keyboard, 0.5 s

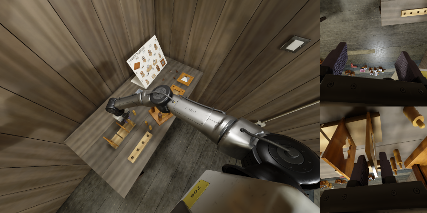R -242 727 269, 18 98 -12, 54 0 84, 24. L -414 186 -162, 0 100 0, 76 0 65, 94. Base. Head -40 63. Camera 1653, 0 89 46, 100 0 0

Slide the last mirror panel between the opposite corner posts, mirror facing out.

R> a1 f1 x24
